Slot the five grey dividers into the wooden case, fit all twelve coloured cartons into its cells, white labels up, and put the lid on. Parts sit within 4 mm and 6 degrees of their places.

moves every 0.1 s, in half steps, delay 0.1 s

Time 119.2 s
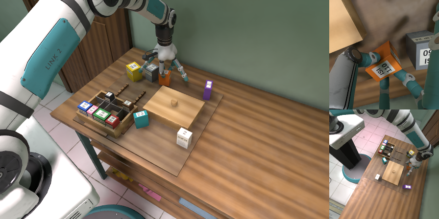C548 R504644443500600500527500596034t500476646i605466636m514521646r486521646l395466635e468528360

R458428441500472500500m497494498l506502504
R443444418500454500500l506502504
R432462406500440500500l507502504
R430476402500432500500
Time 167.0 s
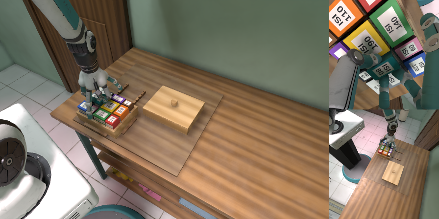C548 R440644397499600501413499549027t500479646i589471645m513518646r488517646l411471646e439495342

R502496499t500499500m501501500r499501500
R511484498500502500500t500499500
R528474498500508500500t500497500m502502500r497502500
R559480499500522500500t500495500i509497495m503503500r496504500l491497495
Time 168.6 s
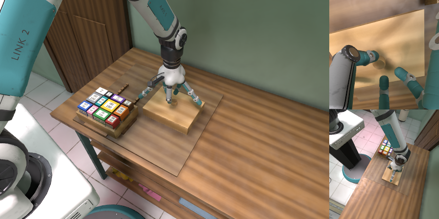C548 R513642399499600500517501599039t500472646i612464630m516522647r484522647l387464629e474506341

R509500499502502499500
hold
hold
R501510497t500501500m499498500r501499500
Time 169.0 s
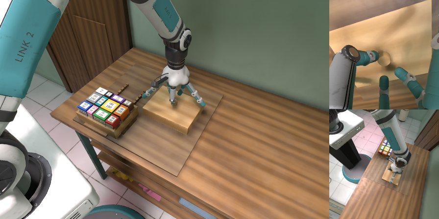C548 R514643399500600500518500598039t500472646i613463629m516522647r484522647l387464629e474506341

R501524497501500497500t500504500m497496500r503496500
R501530497
R499528498t500504500m497496500r503496500
R499522496t500504500m497496500r503496500
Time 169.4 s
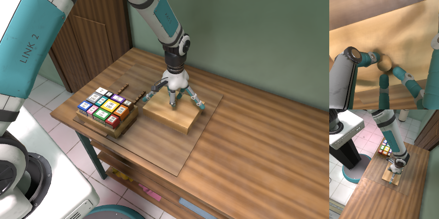C548 R514649399501600500518500598031t500476646i613463629m513519647r486519647l387464629e476509343

R501512497t500504500m497496500r503496500
R501506497t500504500m497495500r503496500
Rm500500499r503495500
Rt500504498i499500500m497496498r503496498
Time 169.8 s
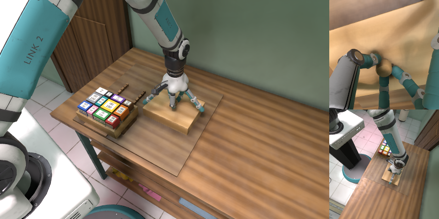C548 R514651399501600500518500598024t500479647i613463629m512516647r489516648l387464629e476510344

Rt500512493i497501503m493490493r507491493l503501503
Rt500518489i494502505m490486490r510487489l506502505
R499494498t500514492i493502506m492489493r508489492l508502507
R501476497i493502506
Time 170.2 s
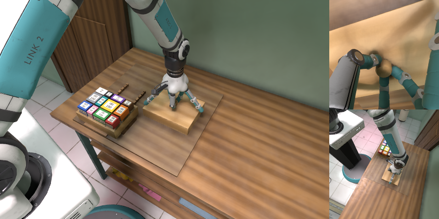C548 R514651399501600500518500598022t500480646i607465634m511515646r489515646l392465634e476510344

R501456497t500514492i494502505l506502505
R501432497i495502504l506502504
R493416497t500516491m492488492r508488492
R471422496t500518490m490487492r509486491l503501502
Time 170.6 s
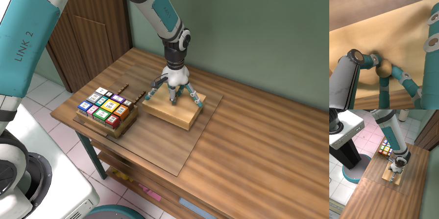C548 R513635399501600501518499598022t500480646i601467639m511515646r489515646l400467639e472503339

R442438493t500519488m490485490r510485490l505502503
R411460489l506502504
R389476488l505502503
R377490485
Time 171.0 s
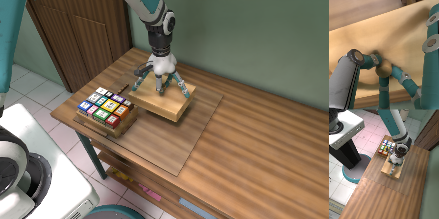C548 R496628397501600500518499598021t500481645i600467640m511515646r489515646l405469643e461494333

R377496485499498503500
R377498485t500519489i499500500l502501501
R379498487
R380498486
